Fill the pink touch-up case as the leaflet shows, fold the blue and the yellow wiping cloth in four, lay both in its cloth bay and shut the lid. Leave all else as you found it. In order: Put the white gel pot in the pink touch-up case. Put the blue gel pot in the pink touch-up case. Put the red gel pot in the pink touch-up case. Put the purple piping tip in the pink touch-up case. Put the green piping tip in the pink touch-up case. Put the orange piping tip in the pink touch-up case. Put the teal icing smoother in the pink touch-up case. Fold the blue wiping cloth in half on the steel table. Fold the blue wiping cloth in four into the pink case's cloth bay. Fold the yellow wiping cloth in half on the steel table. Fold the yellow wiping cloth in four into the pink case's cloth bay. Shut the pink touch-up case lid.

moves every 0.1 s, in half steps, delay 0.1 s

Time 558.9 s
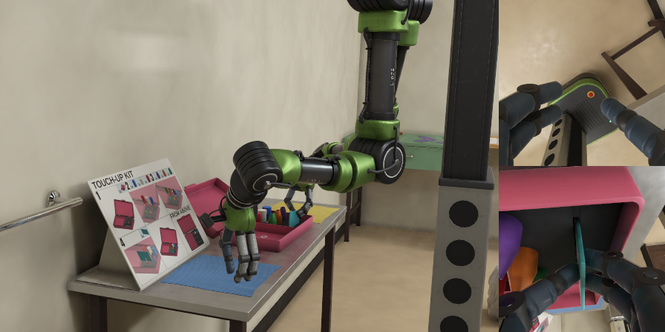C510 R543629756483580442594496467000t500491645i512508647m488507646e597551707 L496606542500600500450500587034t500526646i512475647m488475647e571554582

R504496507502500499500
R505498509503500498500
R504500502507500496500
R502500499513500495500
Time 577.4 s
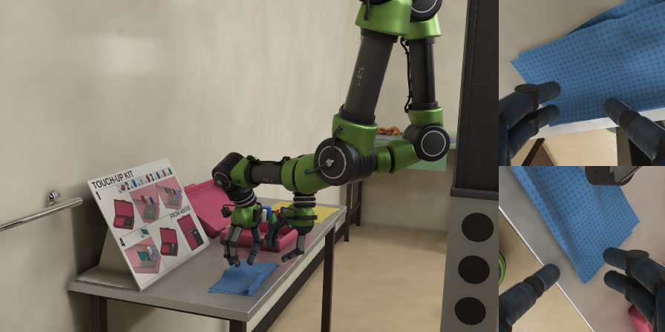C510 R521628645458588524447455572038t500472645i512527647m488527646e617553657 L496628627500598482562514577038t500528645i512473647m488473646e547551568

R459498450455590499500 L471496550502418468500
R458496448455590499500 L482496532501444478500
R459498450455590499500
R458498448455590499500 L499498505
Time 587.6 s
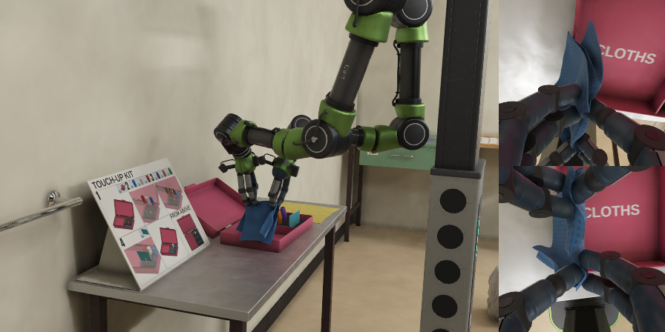C510 R518606695478597511538498592000t500493643i512506646m488506644e622554717 L501606700521597489535503594000t500507645i512492645m488494648e550549634

R417488425483510507500 L413494430516512492500
R438518457489508505500 L438524464
R471544500497504502500 L473544510500504500500
R507546548506502498500 L510544558491502504500
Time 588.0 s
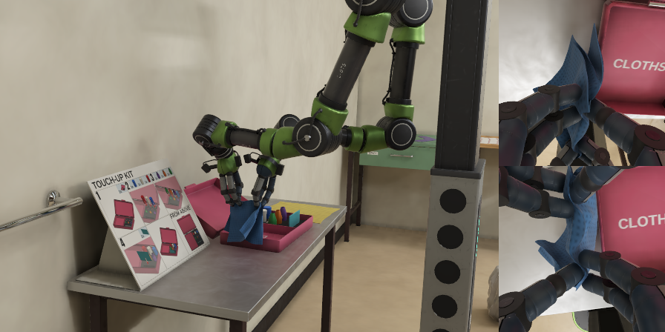C510 R507607686477597506543504590000t500493643i512506646m488506644e613554716 L491608693525597494540495592000t500507645i512492645m488494648e543547634

R533536583511500495500 L536532591486502507500
R547528601513500494500 L548526605487500509500
R552530605511500495500 L549528607490500507500
R550538601509500496500 L545538602
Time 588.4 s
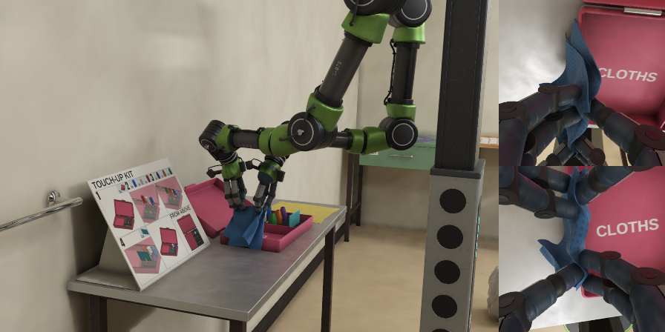C510 R512612700479597512543499590000t500493643i512506646m488506644e617554717 L496613708521597487540504592000t500507645i512492645m488494648e542545642

R546550595 L543546594
R542558585 L539556585
R539564577 L535562575501500502500
R535568568501500502500 L531566566502500503500
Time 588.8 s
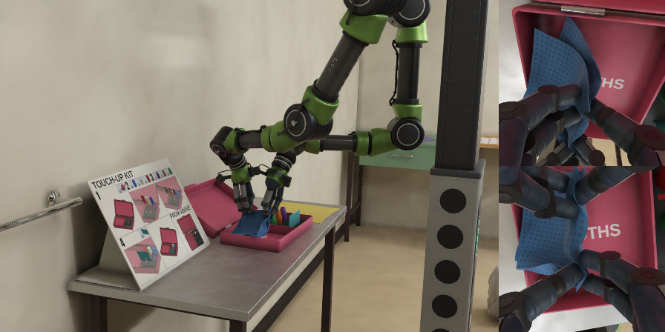C510 R517621714480597514543496590000t500493643i512506646m488506644e622554716 L502621722521597485540505591000t500507645i512492645m488494648e539539653

R533572557503500505500 L527566556504500507500
R529572548504500509500 L524566547505500511500
R525566538506500513500 L520562537506500513500
R519548526 L514544524
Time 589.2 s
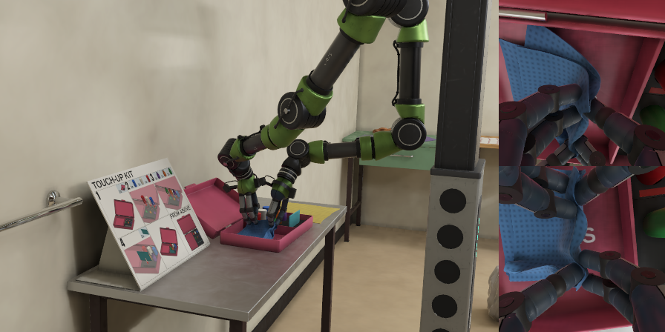C510 R521631723476596515543497590000t500493643i512506646m488506644e624554715 L506632730517598487540506591000t500507645i512492645m488494648e535532663

R513526513504500507500 L508524512504500507500
hold
hold
L501498497
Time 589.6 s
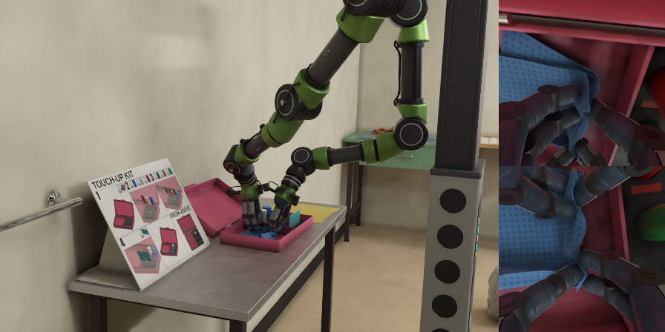C510 R522635725474595517544496590000t500493643i512506646m488506644e625554715 L507635732515598488540505591000t500507645i512491645m488494648e534529666

R503500498
hold
R503500498t500520489i500480490 Lt500475485i500517492m500523488
Rt500511494i500489494m500494497 Lt500485490i500509495m500513492
Rt500494500i500507499m500508501 L501496497t500505498i500494500m500495498
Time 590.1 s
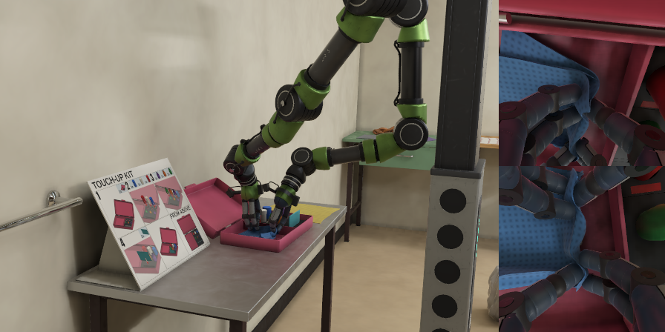C510 R522635725474595517544496590000t500492643i512506647m488506644e625554715 L507635732514598488540505591000t500507645i512491645m488494647e534529666

Rt500482502i500519500m500518502 Lt500518500i500484501m500482499
Rt500479503i500520500m500520502 Lt500521501i500482502m500479500
Lt500517502
Rt500494501i500507500m500511501 Lt500507501i500494501m500493501
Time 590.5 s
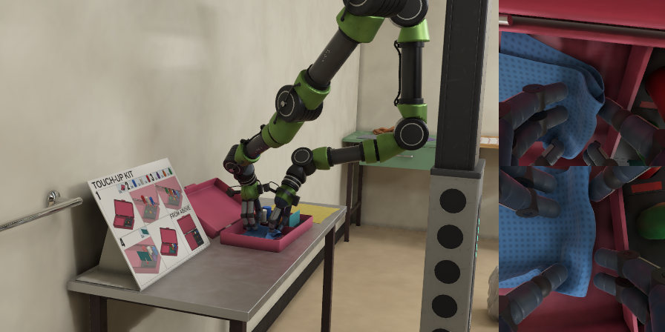C510 R522635724474595517544496590034t500473645i512525646m488522646e625554715 L506635732514598488540505592033t500524645i512474647m488474646e535530666

Ri500502500m500509501 Lm500498500
Rm500508501 Lt500504501
Rm500509502
R503500501 Lt500505501
